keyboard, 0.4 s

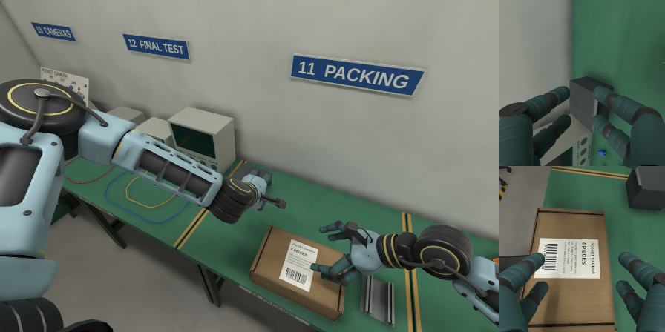R 182 488 233, -58 74 34, 40 -11 91, 79, tips 18 -48 131, 19 47 131, -19 48 132, -19 -48 131. L 34 454 405, 31 64 70, -26 77 -59, 24, tips 19 20 131, 19 -20 131, -19 -20 131, -19 20 131. Base. Camera 634, 0 67 74, 100 0 0

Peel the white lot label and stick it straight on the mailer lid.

R> d41 r11 s7 L> d1 s1 x1
